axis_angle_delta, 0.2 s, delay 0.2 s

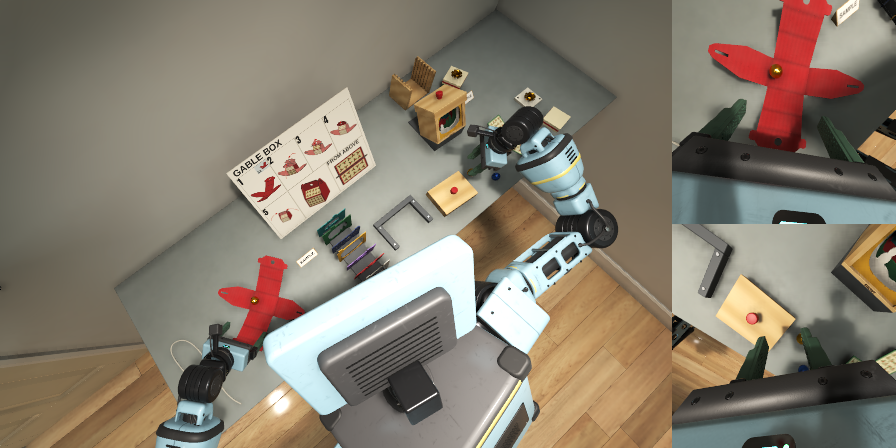R 308 -613 919, 18 13 -98, 59 -81 0, 46. L 504 205 890, 22 -44 -87, -89 -45 0, 100. Base. Camera 290 -23 1807, 23 -19 -95, -76 -65 -6

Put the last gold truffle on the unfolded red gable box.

right position: -1.4 -4.5 -3.5; rotation: -0.67 0.48 -0.57 0.8
left position: 0.0 0.0 0.0
base: 0.0 0.0 0.0
